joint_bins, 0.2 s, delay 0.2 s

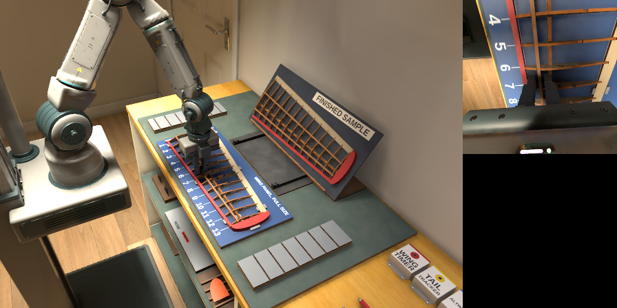R joints -14 28 -36 134 39 28 34, 397 -106 49, 0 1 -100, 100 3 0, 14. Torso joints 540. Base. Camera 65 -926 801, 37 69 -62, 89 -46 2

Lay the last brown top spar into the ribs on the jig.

121 123 120 127 119 135 136 43 128 128 128 128
